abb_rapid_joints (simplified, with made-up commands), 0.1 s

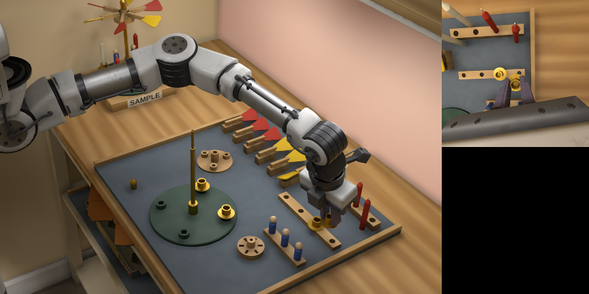R joints 5 102 102 73 -91 -81 -89, 765 -399 97, 26 4 -97, 18 -98 1, 19. Torso joints 662. Base. Camera 69 -1061 973, 43 67 -60, 85 -52 2
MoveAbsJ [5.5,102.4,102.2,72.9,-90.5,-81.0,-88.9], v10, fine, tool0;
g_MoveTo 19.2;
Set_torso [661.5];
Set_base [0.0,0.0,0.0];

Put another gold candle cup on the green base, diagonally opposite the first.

MoveAbsJ [0.5,105.0,99.9,83.7,-91.5,-83.4,-97.0], v500, fine, tool0;
g_MoveTo 0.3;
Set_base [-0.2,0.0,0.0];
